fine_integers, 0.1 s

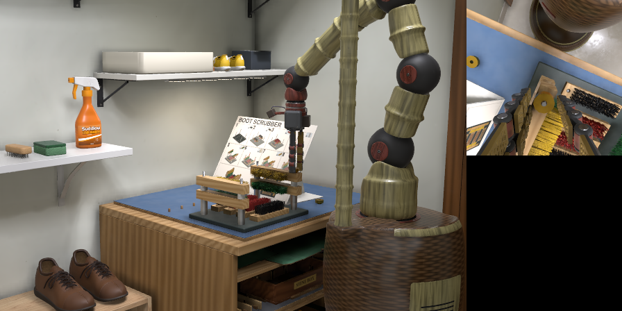R 349 135 174, 0 0 -100, -75 66 1, 37. Base. Camera -1406 1107 541, 91 -39 -17, -40 -92 1
34879,13550,17366,12990,-28593,-80,3727,0,0,0

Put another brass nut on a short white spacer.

35083,13615,18414,12997,-28592,-83,3728,7,4,0
